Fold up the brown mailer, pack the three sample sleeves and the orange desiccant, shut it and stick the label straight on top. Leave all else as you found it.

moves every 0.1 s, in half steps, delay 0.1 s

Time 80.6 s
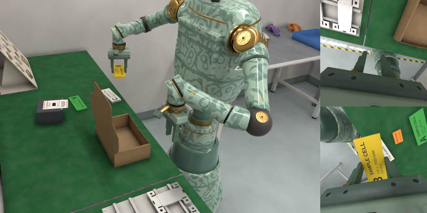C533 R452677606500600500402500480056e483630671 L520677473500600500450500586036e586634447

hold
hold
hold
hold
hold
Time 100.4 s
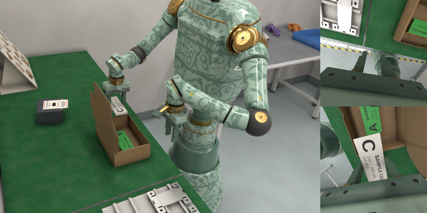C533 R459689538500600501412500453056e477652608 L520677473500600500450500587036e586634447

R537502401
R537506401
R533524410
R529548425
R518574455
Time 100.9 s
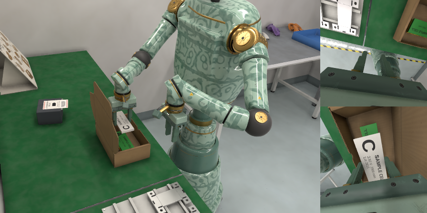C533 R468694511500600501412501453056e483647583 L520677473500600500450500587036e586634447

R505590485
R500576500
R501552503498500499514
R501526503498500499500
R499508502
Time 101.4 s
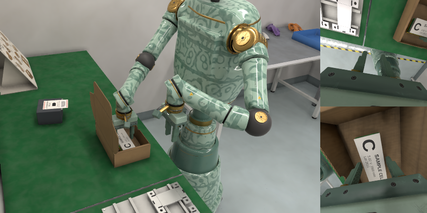C533 R470712507500600501411501454070e488646576 L520677473500600500450500587036e586634447

hold
hold
hold
R502494501
R502462501
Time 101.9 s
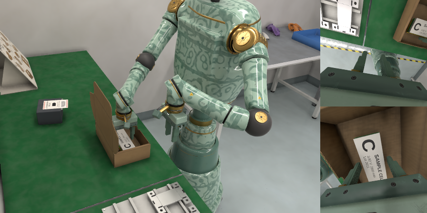C533 R470712508500600500412500453070e488647577 L520677473500600500450500587036e586634447

R499428502
R497412501
R497416507502500501497
R483446543502502501500
R468476582501506498500
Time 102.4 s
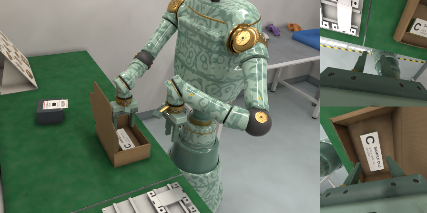C533 R469693509500600499412499453067e486646579 L520677473500600500450500587036e586634447

R462490601501508498500
R461492603502508501500
R460492600503508499500
R460494600503506499500
R456496601501506498500
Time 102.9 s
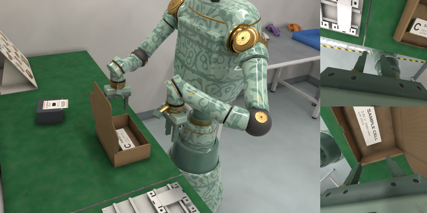C533 R460690533500600499409499459067e480652601 L520677473500600500450500587036e586634447

R450498598e486498581
R445502594503502499500e492496573
R444504593e493494569
R440504592e497492566
R439506589e499490561
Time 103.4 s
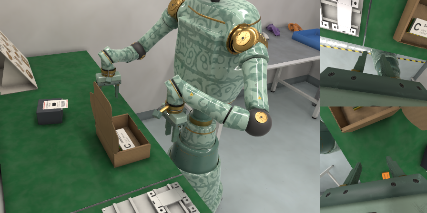C533 R446690559500600500408500462067e476652623 L520677473500600500450500587036e586634447

R441506590e499488556
R441506590e501488553
R442510588e501488546
R446516583e504490537
R463548558
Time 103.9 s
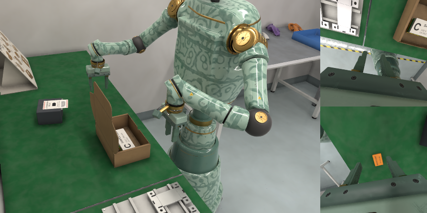C533 R428693586500600500408500462067e476649638 L520677473500600500450500587036e586634447

R481576529
R493556510
R499518502
hold
hold
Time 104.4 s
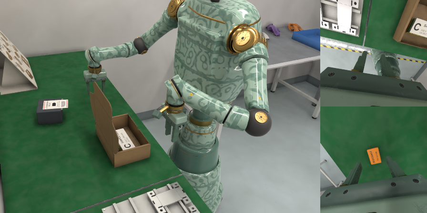C533 R424704593500600500408500462067e479651640 L520677473500600500450500587036e586634447

hold
hold
R501498498
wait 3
R497536501
R494568504500498500500
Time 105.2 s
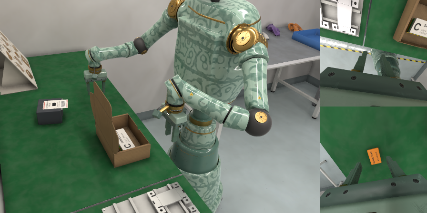C533 R424704592500600500408500462067e479651640 L520677473500600500450500587036e586634447

R497568503
R499550502
R500526500
hold
R500500500
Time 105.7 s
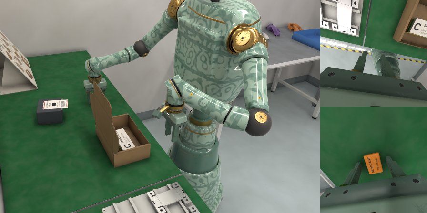C533 R423718593500600500408500461067e480653636 L520677473500600500450500587036e586634447

R502500501500500500460
R502500501500500500460
R500500500500500500460
R500498500500500500461
hold
hold
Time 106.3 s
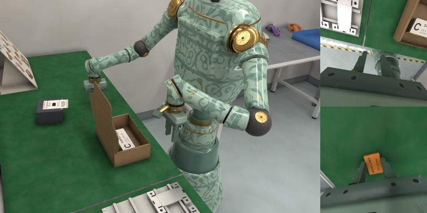C533 R423718593500600500408500461039e480653636 L520677473500600500450500587036e586634447

R500496500
R500472500
R500448500
R502462501
R502486501
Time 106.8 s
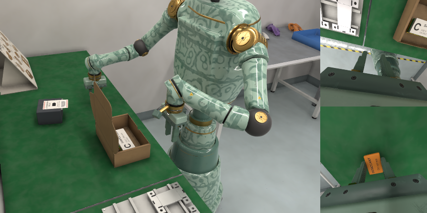C533 R423713593500600500408500461039e480652638 L520677473500600500450500587036e586634447

hold
hold
R513460486
R530422467e497496503
R543426447500498500500e497500488
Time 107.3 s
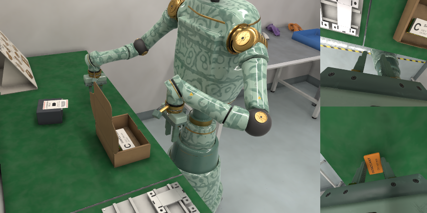C533 R424707592500600500408500461039e479652639 L520677473500600500450500587036e586634447

R554448428500494500500
R560462417501492498500
R561466416501492498500
R559470415500494500500
R558472412498494499500e493504442
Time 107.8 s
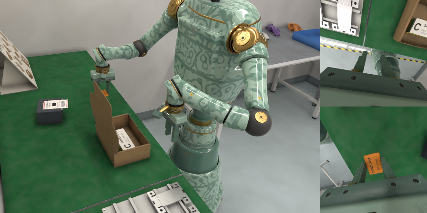C533 R438693573500600501410500457039e478652632 L520677473500600500450500587036e586634447

R556478409498494499500e497506433
R552488407e500504426
R549496404e505502419
R545500402e511500415
R544502401e516498413
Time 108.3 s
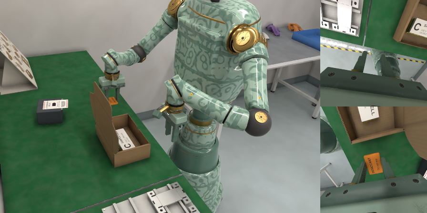C533 R453689547500600500411500454039e477653613 L520677473500600500450500587036e586634447

R544502401e521494413
R545502402e525488415
R545504404e526482415
R541514407
R537530416
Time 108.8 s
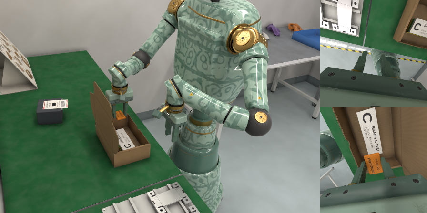C533 R465690520500600501411501454039e483650588 L520677473500600500450500587036e586634447

R524562445
R510586478
R502576496
R499550502497498501512
R499524502
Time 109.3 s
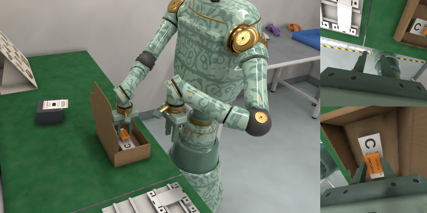C533 R470705507500600501411501454039e489647577 L520677473500600500450500587036e586634447

R499508502498500499500
hold
hold
R500498500
R500494500 L496498498498504504500
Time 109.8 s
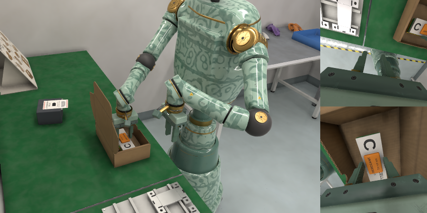C533 R470710508500600500412500453051e489647577 L520677473500600500450500587036e586634447

R500466500 L468494488488520517500
R499438502 L437488479477538532500
R499424502 L427480477474548534500
R502424501497498501485 L428474479473550532500
R508436501484480506500 L431470483475552526500e488522517
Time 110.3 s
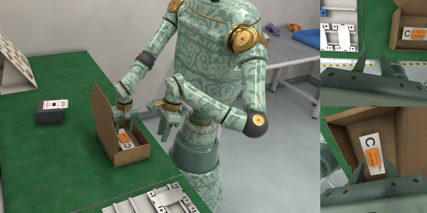C533 R470698508500600499412500453051e488647578 L509674469481598489472505596036e585639451

R512444503467464510500 L434468486480554522500e486514511
R494430513459460508500 L437466490486554518500e483504504
R476408520459462504500 L440466493490554513500
R471398522464466497500 L440464493493556510500
R470394524473470492500 L442464492497556507500
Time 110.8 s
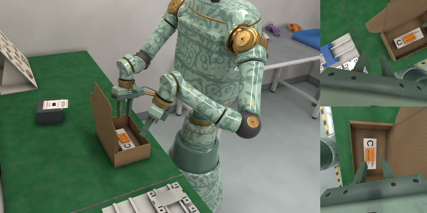C533 R469678510498595470429478433036e482651592 L491666465458590490520519596036e580641453

R472392525483476488500 L444464493502558505500
R471390522491482485500 L443464495508560501500
R463392519502494486500 L445474495517558497500e430478504
R452398514513508486500 L449486497523558493500e420476513
R435422509523526488500 L459498499527556492500
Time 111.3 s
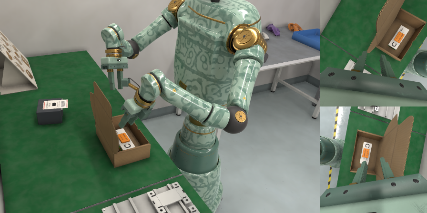C533 R462652515513590457440473425036e466638598 L477658464457589516563517576036e566635452

R422450507530542491500 L471504500527546492500
R424482508534550493500 L485504500515526496500
R434506510533548495500 L496500500504508500500
R464508508521530498500 L502500501500500500500
R489502504
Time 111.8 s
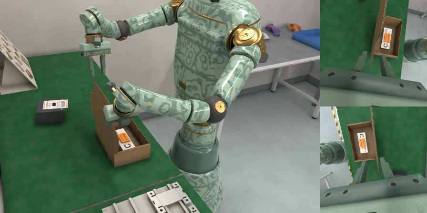C533 R443638518511597477416497446036e456614592 L468658464475584548589500546036e550629455

hold
hold
hold
L503498499
R503512497 L502512501
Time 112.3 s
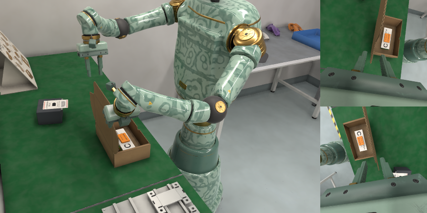C533 R440639518510598482412500453036e456613592 L468658464475584548588500547036e550629455

R507538494499500502500e513536495 L500536504499500502500
R510556493 L499554506
R512560492497500503500 L501558507498500504500
R510544493497500503464 L501544507498500504464
R505520498 L500520504
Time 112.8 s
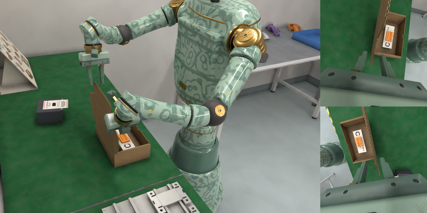C533 R441649517508598481412498453036e459621591 L469669465473584548588501547036e552635458

hold
hold
hold
hold
R505502502494500513500
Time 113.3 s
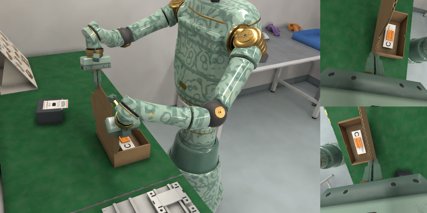C533 R442652516508598480412497453002e460623591 L469671465473584548589502546002e552636458

R512504507482500536500
R519506511473498551500e521570557
R521508512471498557500
R519510511471498557500
R517514510471500557500
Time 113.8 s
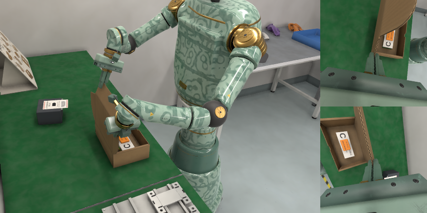C533 R446653518469586460422453459002e464636603 L469671465473584547589503546002e552636459

R516514509469500556500
R514516508471500557500
R512518507471500557500
R510518507471500557500
R508520506471500557500
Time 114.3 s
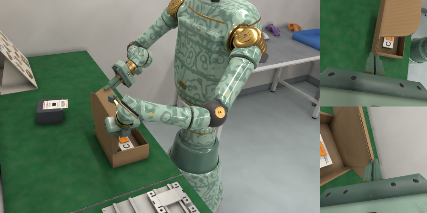C533 R449658520432543441461410480002e473650621 L468671465472584546588503547002e552636459

R505520502471500557500e525518527
R504520502471502557500e523518508
R502520501469502556500e525520489
R500520500469502556500e526520472
R496520498470502559500e527522453
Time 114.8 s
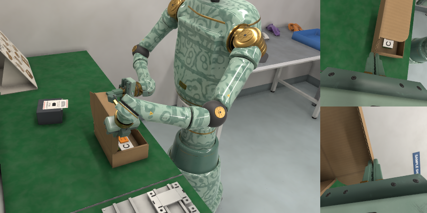C533 R450664521425484436514401508002e480655626 L468671465473585546588503547002e552636459

R499514497476502544500e523518453
R503504499489502519500
R503494503505502489528
R507482510519502456500
R520472520529502439500e488486562
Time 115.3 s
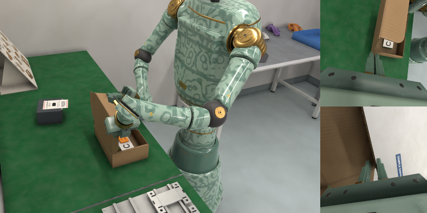C533 R450666521430462439535408517017e484658620 L468671465473584546588503547002e552636458

R536466531534500434500e490486557
R535464535534496432506e494488539
R521464531532494433500e495494515
R498474525527492433500e493494501 L502498501
R470494519524488432500
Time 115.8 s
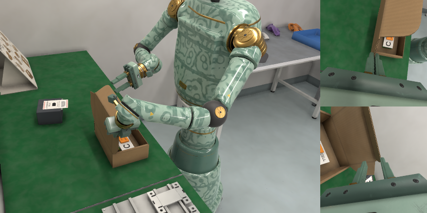C533 R456656529430534437468407485036e481655632 L469671465473584546588503547002e552636458

R449508517520486430500
R440514517519486427500
R440512517520486426500
R439510519520488426500
R437510518520488426500
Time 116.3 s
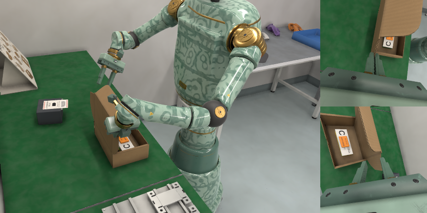C533 R442659534479578442421451463036e467641633 L468671465473584546588503547002e552636458

R440510517517488427500
R455512508513490440500
R487526490507494468500
R510542476
R517548472
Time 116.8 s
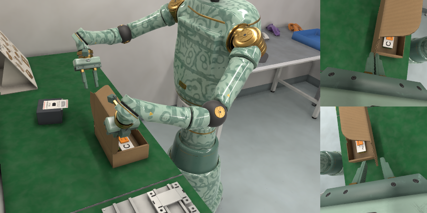C533 R432664534525584451412498453036e458630621 L468671465473584546588502547002e552636458

R514540478499502502464
R507522488
R503506497500500500500
hold
hold
hold
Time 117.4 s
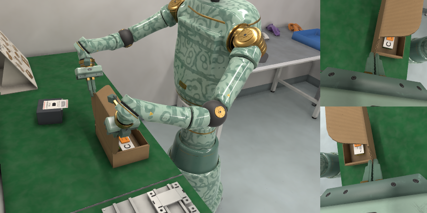C533 R434671531524584451412498453002e460634618 L468671465473584546588502547002e552636458

R504500500500510500500e507510505 L503498503502490501500
R512500503501532498500e512520527 L509498509504468502500
R518498504501552498500 L514500513504450502500
R521498503501558498500 L514498517504442502500
R522500501500560496500 L512498518504442500500e549530508
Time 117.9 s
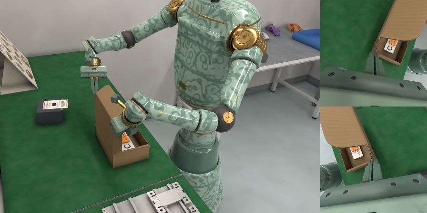C533 R436671531509584446402497479002e462637624 L470671466461584538572502570002e560640457

R521500498500560496500 L509500519504442500500
R519500495502558496500 L506500520503442499500
R521498492502558496500 L504500521503444499500
R520498489501558498500e515524476 L503500523502444501500
R518500488499558497500 L500500524502444501500
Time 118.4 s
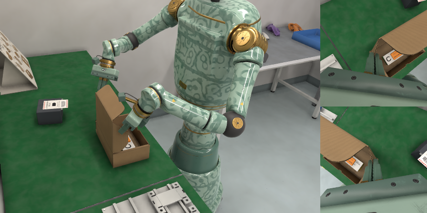C533 R440671531479584449407499536002e466641628 L473671470447584512522500597002e570647460

R521500487499556497500 L500500524502444501500e488528536
R520498485498556499500 L500498524499446502500e482532545
R522500486495556502500 L499500526499446506500
R525502487490554507500 L502504529497446512500
R532506492485548515500 L510508531493452521500
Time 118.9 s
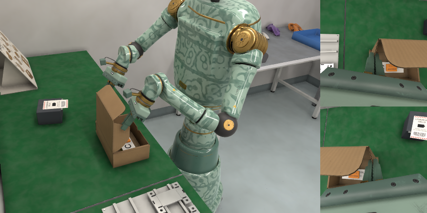C533 R445672529453582467441499581002e473649617 L473672476446582480466501594002e568655470

R541514501477534527500 L522516534489466535500
R549522508472522538500e541530531 L535526535482480545500e584524513
R553530514471508546500e526518551 L540534533477492551500e600508492
R549538517471500551500e520512553 L542542529473502551500e597500488
R546546516472496549500e522512540 L540548529472504549500e581500501
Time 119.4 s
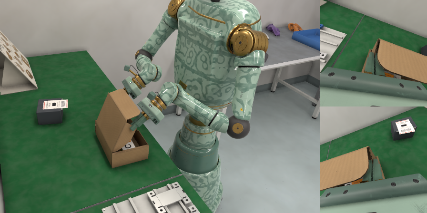C533 R454677531424556468464503593002e485658619 L480677482431556455443495582002e583662478

R540550513471496551500e528514521 L533552525471504551500e556504516
R536554512473496551500e534518502 L527556523471504551500e532510527
R532548507477496542500 L523550523476504540500e509512528
R521526503488496523500 L512528518487504520500e499508517
Le498502504
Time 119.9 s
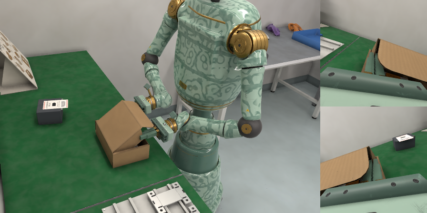C533 R463690535409507460461508592002e493663623 L489690486416506447446490584002e596664483

R507502494
hold
hold
L496500509497504497520
hold
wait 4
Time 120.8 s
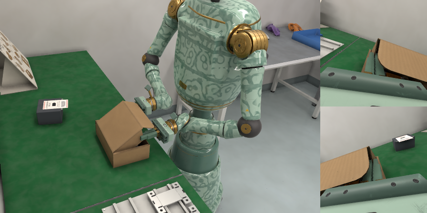C533 R463691536408504460461509592002e494663622 L490691486415503447447490584002e596664484

hold
hold
L506500501499506497500
L524498506496516494500
L539498511493524490500
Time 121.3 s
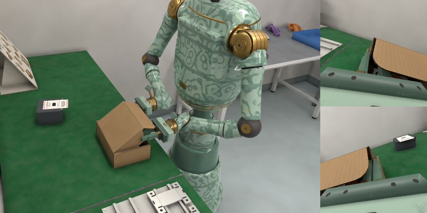C533 R464691535409504459460508591002e494663622 L490691488414504449449492586022e596664483

R503500499500498500500 L545498511491528490500
L543502512495522482500
L536514514502508470500
L528522515507498459500
L521516512508496458500e505494493
